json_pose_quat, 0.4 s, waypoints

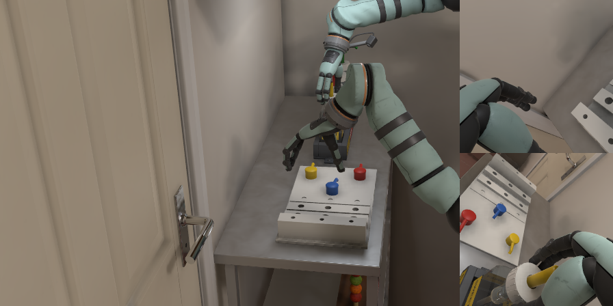R 583 -145 155, 0 0 -100, 23 97 0, 48, tips 12 9 105, 20 70 106, 6 69 105. L 491 292 191, 0 1 -100, -100 -9 0, 81, tips 13 10 103, 18 -89 104, 3 -89 105. Base. Camera 121 1466 828, 38 -81 -44, -92 -39 -7
{"right": {"position": [0.583, -0.145, 0.155], "rotation": [0.001, 0.115, 0.993, -0.001], "gripper": 0.048, "thumb": [0.012, 0.009, 0.105], "index": [0.020, 0.070, 0.106], "middle": [0.006, 0.069, 0.105]}, "left": {"position": [0.491, 0.292, 0.191], "rotation": [0.001, -0.737, 0.676, 0.004], "gripper": 0.081, "thumb": [0.013, 0.010, 0.103], "index": [0.018, -0.089, 0.104], "middle": [0.003, -0.089, 0.105]}, "base": [0.000, 0.000, 0.000]}

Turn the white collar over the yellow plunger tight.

{"right": {"position": [0.582, -0.143, 0.155], "rotation": [0.001, 0.007, 1.000, -0.001], "gripper": 0.036, "thumb": [0.012, 0.014, 0.105], "index": [0.020, 0.060, 0.106], "middle": [0.006, 0.064, 0.105]}, "left": {"position": [0.491, 0.293, 0.190]}}
